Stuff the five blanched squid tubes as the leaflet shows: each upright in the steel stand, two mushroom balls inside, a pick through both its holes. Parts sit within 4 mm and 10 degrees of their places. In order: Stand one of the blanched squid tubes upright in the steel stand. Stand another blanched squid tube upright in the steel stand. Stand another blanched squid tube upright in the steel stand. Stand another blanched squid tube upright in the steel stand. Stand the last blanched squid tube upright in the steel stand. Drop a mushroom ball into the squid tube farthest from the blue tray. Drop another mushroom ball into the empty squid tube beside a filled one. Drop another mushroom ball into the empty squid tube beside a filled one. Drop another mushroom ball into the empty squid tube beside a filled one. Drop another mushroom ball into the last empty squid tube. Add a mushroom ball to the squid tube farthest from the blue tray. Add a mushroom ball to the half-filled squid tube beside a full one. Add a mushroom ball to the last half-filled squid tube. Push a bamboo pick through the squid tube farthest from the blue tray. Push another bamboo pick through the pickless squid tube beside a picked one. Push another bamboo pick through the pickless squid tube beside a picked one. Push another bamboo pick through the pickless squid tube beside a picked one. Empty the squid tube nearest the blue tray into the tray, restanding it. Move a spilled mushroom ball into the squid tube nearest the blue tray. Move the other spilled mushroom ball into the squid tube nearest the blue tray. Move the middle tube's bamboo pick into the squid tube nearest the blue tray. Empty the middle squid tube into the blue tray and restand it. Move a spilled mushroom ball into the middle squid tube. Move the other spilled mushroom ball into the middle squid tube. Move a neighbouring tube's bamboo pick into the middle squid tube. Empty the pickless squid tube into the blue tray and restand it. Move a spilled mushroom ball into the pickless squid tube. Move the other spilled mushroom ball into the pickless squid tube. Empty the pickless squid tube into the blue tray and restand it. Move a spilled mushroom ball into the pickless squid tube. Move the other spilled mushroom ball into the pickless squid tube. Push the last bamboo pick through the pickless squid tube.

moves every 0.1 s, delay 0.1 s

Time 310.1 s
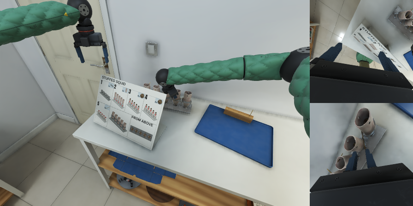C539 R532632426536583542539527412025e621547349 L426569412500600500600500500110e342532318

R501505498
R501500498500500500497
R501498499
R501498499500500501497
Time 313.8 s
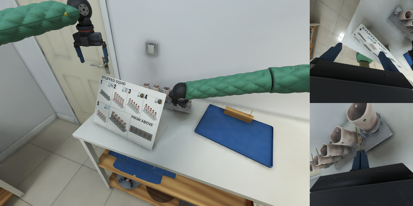C539 R536638419502579561573541445001e641549338 L426569412500600500600500500110e342531318

R505495488504487506500
R504495487504487506500
R502494487503488506500
R500493488502490506500
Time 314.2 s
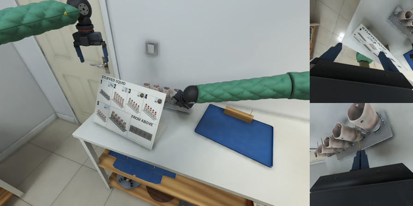C539 R537637415486576564578548460001e652550328 L426568412500600500600500500110e342532318

R498493487502492505500
R497493486502493504500
R495492486501495504500
R494492487501497503500
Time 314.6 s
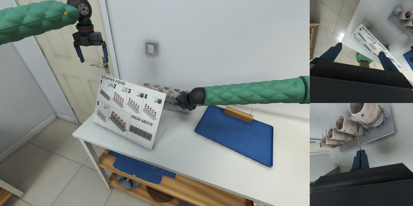C539 R536634409471572563579556473001e659551322 L426568412500600500600500500110e342532319

R491492490
R489493494500499500500
R487494498
R487495500500500499500
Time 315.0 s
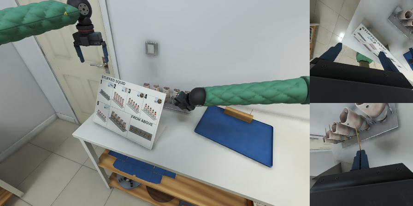C539 R533631406469571563578557475001e659551322 L426568412500600500600500500110e342532319

R490496503e486495514
R492496504500500499500e486496513
R496497504e490498510 Le505498505
R499499503
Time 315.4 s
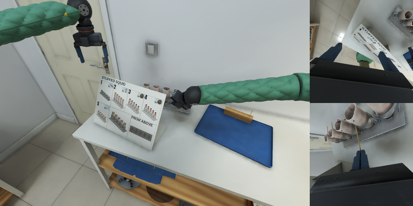C539 R528630407470572563579556475001e655550326 L426569412500600500600500500110e342531319

R501497503
hold
R501499500
hold
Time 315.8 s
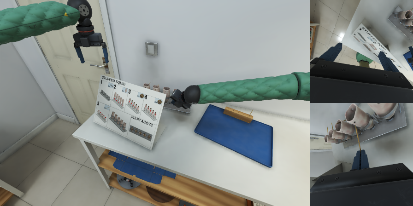C539 R528631409470572563579556474001e654550326 L426569412500600500600500500110e342531318

hold
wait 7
R500499500499501500500
hold
R500498501499501501500
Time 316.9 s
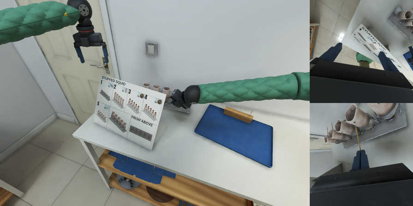C539 R528631409470572563579556474001e654550327 L426569412500600500600500500110e342531318

R500498502
R501498502
R501499502
R502499502
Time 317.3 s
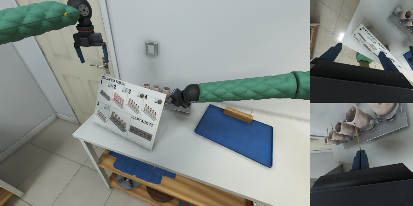C539 R528631410470572562578556473001e654550327 L426569412500600500600500500110e342531318

R502499501
hold
hold
R500498499
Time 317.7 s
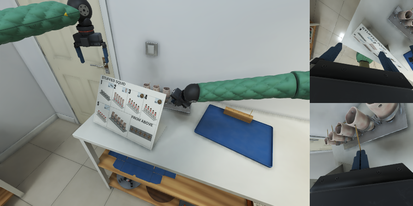C539 R528631411470572562578556473001e654550327 L426569412500600500600500500110e342531318

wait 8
R501499502500501500500
R502499504
R503499506
R504499508
